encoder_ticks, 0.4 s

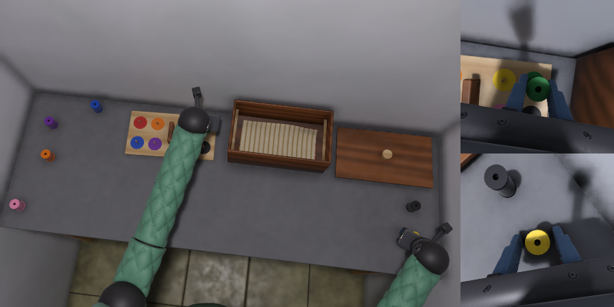R joints -9 5 40 103 12 -74 -6, 486 -674 21, 35 -22 -91, -53 -85 0, 48. L joints 22 -7 -19 76 -3 -74 9, 862 -36 77, 41 -9 -91, -21 -98 0, 30. Torso joints 938. Camera 363 -103 1288, 30 -1 -95, -2 -100 1
1946,2108,2502,3216,2189,1207,1982,48,2298,1965,1828,2917,2014,1202,2150,30,938

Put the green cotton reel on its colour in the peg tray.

1946,2108,2502,3215,2189,1207,1982,48,2296,1965,1828,2894,2015,1228,2151,27,938
